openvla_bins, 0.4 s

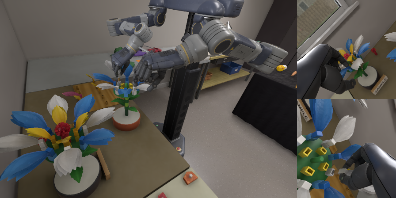R -154 -129 748, -32 61 73, -67 40 -63, 3, tips 15 33 124, 16 58 125, 7 46 62, -10 43 56, -22 41 51. L -16 -43 450, -43 76 48, 90 29 33, 19, tips 15 -23 125, 15 -71 126, 7 -44 75, -10 -40 66, -21 -39 59. Base. Camera 625, 9 -82 -57

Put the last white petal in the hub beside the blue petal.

126 137 137 123 132 128 0 128 128 128 128 128 128 128 128 128 128 128 128 128 128 128 128 128 128 128 128 128 50 128 128 128 128 128 128 128 128 128 128 128 128 128 128 128 128 128 128
